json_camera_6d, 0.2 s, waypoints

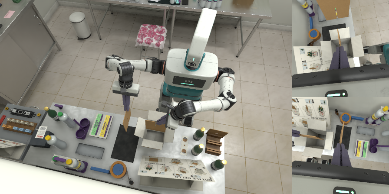R -107 63 979, -4 75 66, -98 -16 11, 2. L 75 141 984, -41 36 84, 20 -86 47, 2. Base. Camera 1315, -2 -48 -88
{"right": {"position": [-0.107, 0.063, 0.979], "rotation": [-0.192, 0.645, -0.740, -0.980, -0.160, 0.114], "gripper": 0.002}, "left": {"position": [0.075, 0.141, 0.984], "rotation": [-0.888, -0.362, -0.284, 0.200, -0.860, 0.469], "gripper": 0.002}, "base": [0.000, 0.000, 0.000]}

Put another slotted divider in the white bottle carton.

{"right": {"position": [-0.106, 0.063, 0.979], "rotation": [-0.192, 0.645, -0.740, -0.980, -0.160, 0.114], "gripper": 0.000}, "left": {"position": [0.075, 0.150, 1.002], "rotation": [-0.888, -0.362, -0.284, 0.200, -0.860, 0.469], "gripper": 0.000}, "base": [0.000, 0.000, 0.000]}
